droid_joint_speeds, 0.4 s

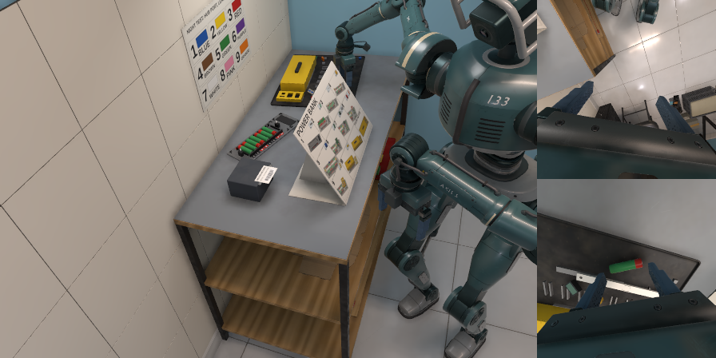R joints 72 133 -119 72 119 -56 -52, -84 -717 54, 0 -1 -100, 35 94 0, 73. L joints 87 26 -75 106 91 -104 79, 411 67 223, 0 0 -100, 0 100 0, 110. Torso joints 414. Base. Camera 973 539 1044, -33 -66 -68, -83 54 -13

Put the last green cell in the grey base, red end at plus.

[0.06, -0.03, -0.07, -0.05, 0.00, 0.03, -0.01, 0.33, 0.00, 0.00, 0.00, 0.00, 0.00, 0.00, 0.00, 0.00, 0.000, 0.000, 0.000, 0.000]
